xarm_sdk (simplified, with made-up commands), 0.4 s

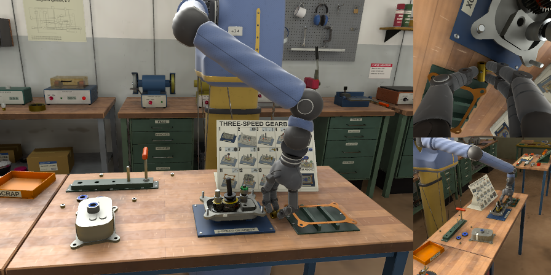R 797 19 30, -15 -8 -99, -87 -47 17, 14, tips 0 -20 177, 15 17 178, -15 17 178. Base. Camera 1659 -272 552, -95 6 -31, 6 100 2
arm.set_servo_cartesian([797.3, 19.3, 29.9, 170.1, -0.2, -61.8])
arm.set_gripper_position(79)
arm.move_thumb(0.0, -19.5, 176.8)
arm.move_index(15.2, 17.0, 178.2)
arm.move_middle(-15.2, 17.4, 177.9)
base.move(0.0, 0.0, 0.0)

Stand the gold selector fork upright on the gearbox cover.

arm.set_servo_cartesian([795.2, 18.8, 29.8, 174.9, 0.1, -75.8])
arm.set_gripper_position(68)
arm.move_thumb(0.0, -19.0, 176.8)
arm.move_index(15.2, 16.1, 178.0)
arm.move_middle(-15.2, 16.7, 178.2)
